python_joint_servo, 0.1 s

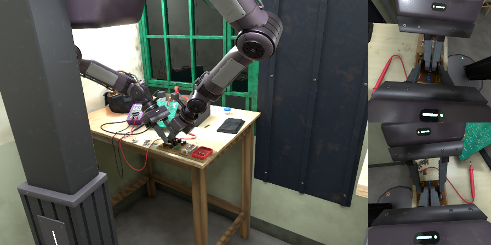R joints 30 34 -81 75 -23 -3 28, 397 -31 45, 15 61 -78, 97 -24 0, 5. L joints 23 5 -27 41 -64 -26 -31, 402 -20 44, -16 -64 -76, -97 24 0, 46. Torso joints 920. Base. Camera -515 -483 509, 85 37 -37, 38 -92 -5
right.servo_j([0.531, 0.595, -1.420, 1.314, -0.407, -0.047, 0.494])
right.gripper.move(0.005)
left.servo_j([0.397, 0.083, -0.479, 0.716, -1.121, -0.451, -0.544])
left.gripper.move(0.046)
torso.move(0.920)
base.move(0.000, 0.000, 0.000)

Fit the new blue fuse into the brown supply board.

right.servo_j([0.516, 0.589, -1.415, 1.273, -0.380, 0.026, 0.471])
right.gripper.move(0.000)
left.servo_j([0.394, 0.079, -0.487, 0.699, -1.093, -0.452, -0.559])
